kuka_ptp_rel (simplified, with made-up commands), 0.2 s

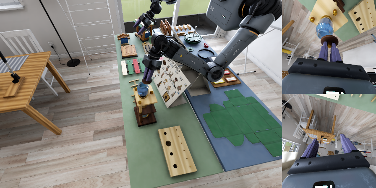R joints 48 54 -46 117 -72 -52 103, 568 -271 467, 71 -3 -71, -25 92 -30, 74. L joints 30 15 -17 99 11 -108 35, 605 281 447, 34 24 -91, -57 82 1, 14. Torso joints 786. Base. Camera 718 808 974, -9 -62 -78, -98 18 -3

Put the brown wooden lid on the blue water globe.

L: PTP_REL {A1 2.62, A2 -1.22, A3 -1.06, A4 -4.09, A5 -0.21, A6 1.36, A7 0.61}
L: GRIP(0.0)
